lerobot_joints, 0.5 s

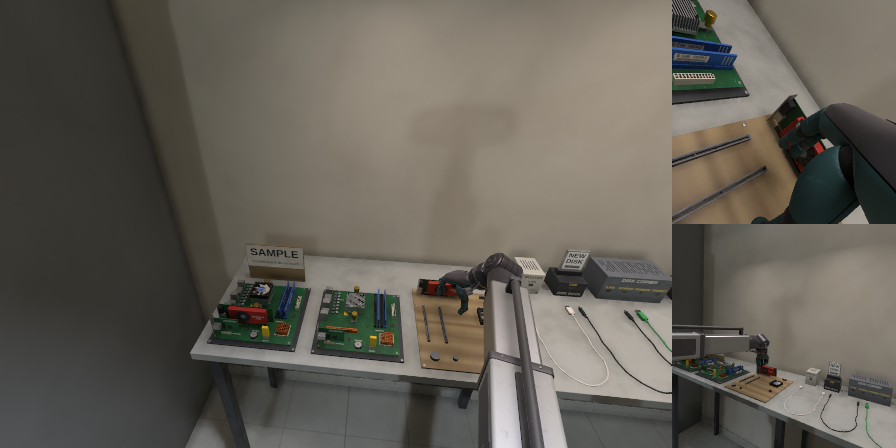R joints 20 89 190 30 -64 -53, 773 -166 68, 1 2 -100, 90 44 1, 71, tips 15 4 122, 24 90 122, 7 91 123, -9 32 78, -18 32 70. Torso joints 635. Base. Camera 44 172 782, 85 1 -52, 2 -100 0
{"j1.pos": 20.2, "j2.pos": 88.9, "j3.pos": 190.0, "j4.pos": 29.8, "j5.pos": -64.4, "j6.pos": -53.1, "grip.pos": 76, "thumb_x.pos": 14.6, "thumb_y.pos": 4.4, "thumb_z.pos": 122.0, "index_x.pos": 24.0, "index_y.pos": 90.5, "index_z.pos": 122.3, "middle_x.pos": 6.6, "middle_y.pos": 90.6, "middle_z.pos": 122.7, "ring_x.pos": -8.6, "ring_y.pos": 31.8, "ring_z.pos": 78.4, "little_x.pos": -17.9, "little_y.pos": 31.8, "little_z.pos": 70.3, "t1.pos": 635.1, "forward.pos": 0.0, "left.pos": 0.0, "turn_left.pos": 0.0}

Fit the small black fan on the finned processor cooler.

{"j1.pos": 25.3, "j2.pos": 88.1, "j3.pos": 190.6, "j4.pos": 14.9, "j5.pos": -53.9, "j6.pos": -24.6, "grip.pos": 77, "thumb_x.pos": 14.6, "thumb_y.pos": 4.1, "thumb_z.pos": 122.0, "index_x.pos": 24.0, "index_y.pos": 90.8, "index_z.pos": 122.1, "middle_x.pos": 6.5, "middle_y.pos": 90.8, "middle_z.pos": 122.7, "ring_x.pos": -8.6, "ring_y.pos": 31.7, "ring_z.pos": 77.8, "little_x.pos": -17.7, "little_y.pos": 32.0, "little_z.pos": 71.0, "t1.pos": 635.1, "forward.pos": 0.0, "left.pos": 0.0, "turn_left.pos": 0.0}
